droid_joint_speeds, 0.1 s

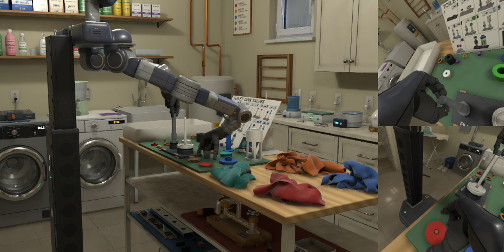R joints 43 67 -97 41 108 -102 -102, 418 -316 62, -40 -14 -91, -33 94 0, 54, tips 15 -2 125, 15 91 128, 6 44 74, -9 40 66, -21 39 59. L joints 9 84 -97 100 55 -110 131, 441 43 199, 0 0 -100, -73 -68 0, 18, tips 15 -30 124, 24 -63 125, 7 -64 125, -10 -40 66, -22 -39 60. Torso joints 705. Base. Camera -468 -1840 451, 46 87 -15, 88 -47 0

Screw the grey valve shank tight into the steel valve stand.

[0.01, 0.01, 0.00, 0.02, 0.00, -0.01, 0.01, 0.43, 0.000, 0.000, 0.000, 0.000, 0.000, 0.000, 0.000, 0.000, 0.000, 0.000, 0.000, 0.000, 0.000, 0.000, 0.000, 0.00, 0.12, -0.07, 0.01, 0.11, 0.10, 0.00, 0.88, 0.000, 0.016, 0.001, 0.000, 0.016, 0.000, 0.000, 0.016, 0.000, 0.000, 0.000, 0.000, 0.000, 0.000, 0.000, -0.007, 0.000, 0.000, 0.00]
